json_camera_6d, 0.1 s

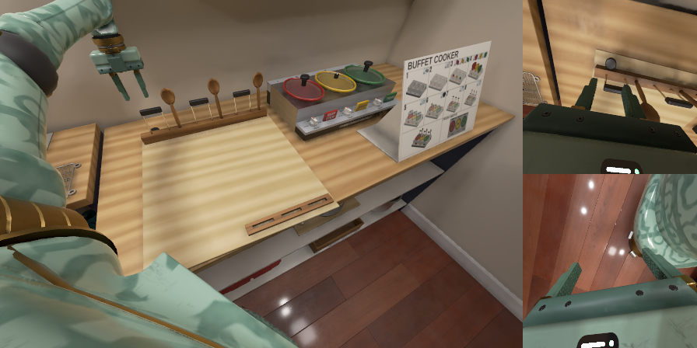R 276 767 532, -13 79 60, -87 -38 32, 110. L -399 -253 594, 2 69 72, 92 -29 26, 44. Base. Head 30 50. Camera 1308, 0 -64 -77
{"right": {"position": [0.276, 0.767, 0.532], "rotation": [-0.476, 0.479, -0.738, -0.870, -0.379, 0.316], "gripper": 0.110}, "left": {"position": [-0.399, -0.253, 0.594], "rotation": [-0.383, -0.661, 0.645, 0.924, -0.286, 0.256], "gripper": 0.044}, "base": [0.000, 0.000, 0.000], "head": [0.525, 0.873]}

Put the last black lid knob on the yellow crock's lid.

{"right": {"position": [0.276, 0.767, 0.532], "rotation": [-0.476, 0.479, -0.738, -0.870, -0.379, 0.316], "gripper": 0.110}, "left": {"position": [-0.399, -0.254, 0.594], "rotation": [-0.473, -0.631, 0.615, 0.881, -0.350, 0.320], "gripper": 0.044}, "base": [0.000, 0.000, 0.000], "head": [0.524, 0.873]}
